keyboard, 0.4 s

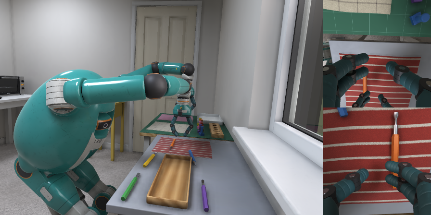R 109 271 1001, 0 100 -1, -98 0 18, 25, tips 0 -22 146, 12 20 147, -12 20 147. L 141 185 1158, -1 100 0, 98 1 -19, 25, tips 0 22 145, 12 -21 146, -12 -21 146. Base. Camera 335, 1 14 99, 100 -5 0

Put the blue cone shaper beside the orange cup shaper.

R> d13 f1 s62 q5
